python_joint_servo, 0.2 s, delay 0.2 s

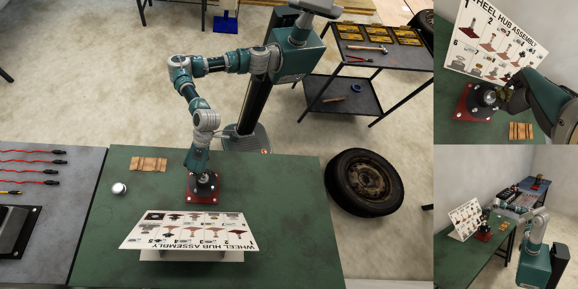R joints 101 92 -88 104 -112 75 -138, 475 -503 213, 0 0 -100, 87 -49 0, 17, tips 15 24 125, 15 68 125, 7 45 63, -10 43 56, -22 41 51. Torso joints 675. Base. Camera 738 -553 964, -43 16 -89, 22 97 7
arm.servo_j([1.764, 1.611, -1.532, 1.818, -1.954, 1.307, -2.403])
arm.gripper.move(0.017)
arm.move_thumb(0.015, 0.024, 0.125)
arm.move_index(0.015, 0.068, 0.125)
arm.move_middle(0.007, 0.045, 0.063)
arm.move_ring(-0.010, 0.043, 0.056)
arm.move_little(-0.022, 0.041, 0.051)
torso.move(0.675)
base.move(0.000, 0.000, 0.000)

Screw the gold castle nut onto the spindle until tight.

arm.servo_j([1.737, 1.602, -1.549, 1.828, -1.957, 1.263, -2.386])
arm.gripper.move(0.002)
arm.move_thumb(0.016, 0.038, 0.121)
arm.move_index(0.016, 0.055, 0.122)
arm.move_middle(0.007, 0.044, 0.063)
arm.move_little(-0.021, 0.041, 0.051)
